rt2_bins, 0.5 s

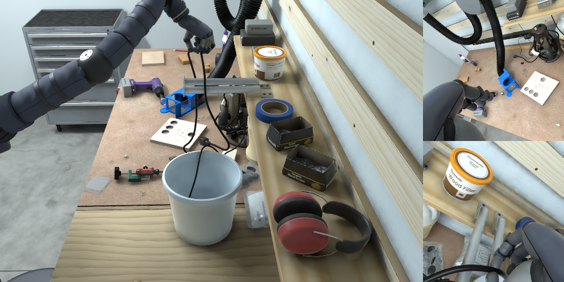R 660 -458 541, 0 0 -100, 58 -81 0, 0, tips 18 36 106, 19 53 108, 7 45 63, -10 43 56, -22 42 51. L 370 -51 734, 0 0 -100, -100 0 0, 96, tips 15 12 123, 21 -106 124, 4 -106 125, -13 -107 122, -28 -104 102. Camera -212 -1338 1044, 60 57 -56, 69 -72 0

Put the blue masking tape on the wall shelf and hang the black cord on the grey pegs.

0 113 107 89 128 128 124 254 128 128 128 128 128 128 128 128 128 128 128 128 128 128 128 128 128 128 128 128 128 0 128 128 128 128 128 128 128 128 128 128 128 128 128 128 128
